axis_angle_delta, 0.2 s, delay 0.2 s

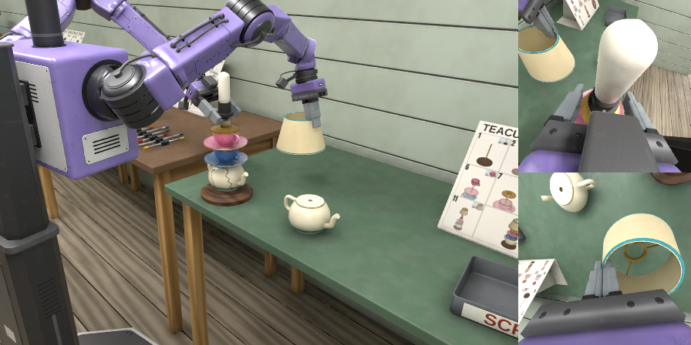R 619 -336 220, -5 -29 -96, 15 94 -29, 5. L 448 -148 252, -1 -82 -57, -100 1 0, 75. Base. Camera -458 -942 594, 74 55 -40, 60 -80 0

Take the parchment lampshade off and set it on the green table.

right position: 0.0 0.1 -10.4; rotation: 0.76 -0.51 0.40 0.3; gripper: 0.0
left position: 0.0 0.0 0.0
base: 0.0 0.0 0.0
